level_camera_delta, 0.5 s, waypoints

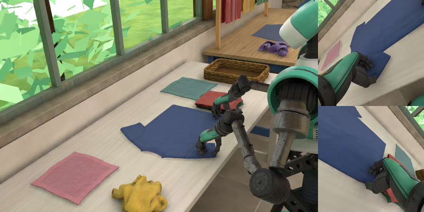R 250 864 1551, 0 100 0, -84 0 54, 28, tips 15 26 123, 21 69 125, 4 70 125, -12 67 122, -27 69 110. L 160 864 1264, 0 100 1, 84 1 -54, 29, tips 15 -26 124, 21 -70 125, 4 -71 125, -12 -68 122, -27 -70 109. Base. Camera 880, -3 45 89, 100 7 0

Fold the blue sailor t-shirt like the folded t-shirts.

R495502504500500499472t502526492i500482496m500489498r500494500l500493500 L494502503500500500471t502472492i500516496m500511498r500506500l500506500 B500500500
